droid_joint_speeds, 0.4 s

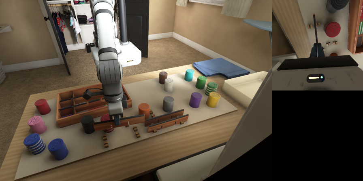R joints 11 52 72 0 55 -92, 714 -129 115, 0 -1 -100, -99 15 0, 3. Torso joints 483. Base. Camera 1115 -190 559, -76 27 -59, 36 93 -2

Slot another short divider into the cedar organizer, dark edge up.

[0.00, -0.40, 0.61, -0.04, -0.20, 0.72, 1.00, 0.000, 0.000, 0.000, 0.000]
